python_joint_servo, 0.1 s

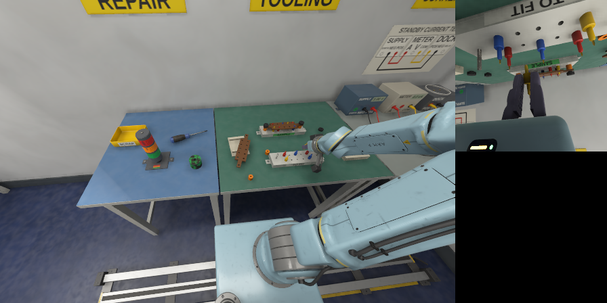R joints 94 25 65 137 19 0 -58, 425 -208 87, 61 1 -79, -1 100 0, 12. Torso joints 352. Base. Camera 17 177 585, 64 -6 -77, -10 -100 0
arm.servo_j([1.634, 0.435, 1.127, 2.391, 0.340, 0.008, -1.015])
arm.gripper.move(0.012)
torso.move(0.352)
base.move(0.000, 0.000, 0.000)

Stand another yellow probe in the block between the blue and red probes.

arm.servo_j([1.605, 0.468, 1.101, 2.406, 0.342, -0.041, -1.007])
arm.gripper.move(0.002)
